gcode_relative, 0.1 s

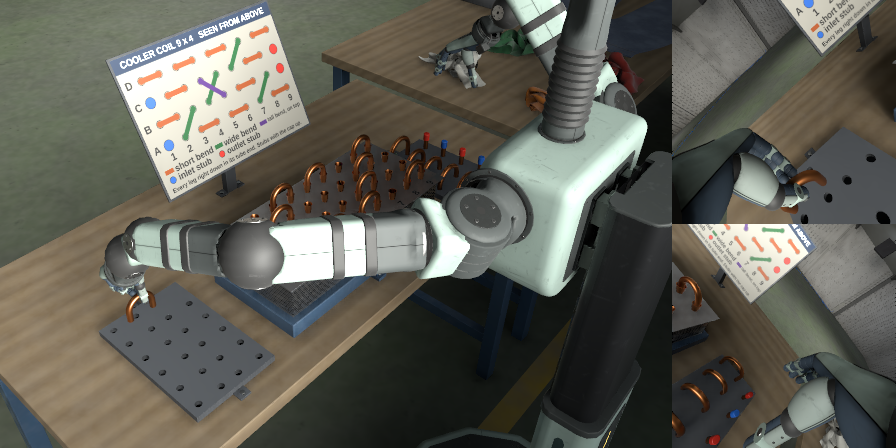R 466 -376 1117, 0 0 -100, 100 1 0, 81, tips 13 -10 103, 18 89 104, 3 90 105, -11 90 102. L 587 454 967, -1 -18 -98, -100 1 1, 7, tips 11 -15 106, 16 -35 98, 4 -35 94, -8 -27 57. Base. Camera -271 883 1838, 51 -59 -63, -75 -66 0

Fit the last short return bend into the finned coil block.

T2 G91 G1 X-1.6 Y-16.3 Z16.7 A0.1 B-0.3 C0.0 S0.0
